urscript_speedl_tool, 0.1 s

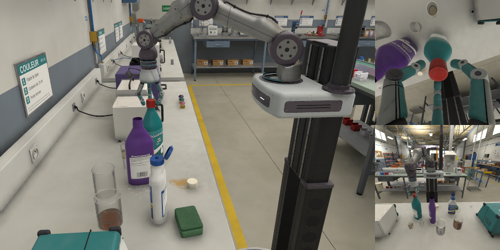R -140 342 1046, 1 100 0, 77 0 64, 49, tips 0 -31 122, 28 16 123, -26 15 122. Camera 1504, 0 39 92, 100 -1 0

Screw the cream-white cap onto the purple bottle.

speedl(in_tool([-0.036, -0.002, -0.091, 0.15, 0.21, -0.50]), a=5)
rq_move(95)
set_thumb([0.000, 0.000, 0.000])
set_index([-0.001, -0.008, 0.011])
set_middle([0.017, -0.013, 0.006])
